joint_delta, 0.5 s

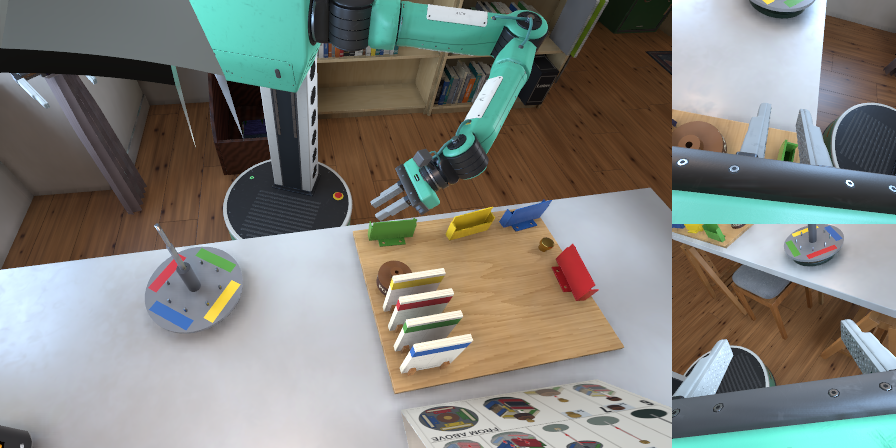R joints -16 52 44 129 -64 85 -38, 382 -366 258, 34 79 -51, 91 -41 -4, 110. L joints 91 99 -104 115 -46 48 -71, 457 416 158, 37 -70 -61, -89 -46 -1, 26. Torso joints 555. Base. Camera 981 427 790, -58 -12 -80, -25 97 3

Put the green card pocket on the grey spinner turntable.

R499499498499498500498500 L527561481410550665357500 T501 B500500500
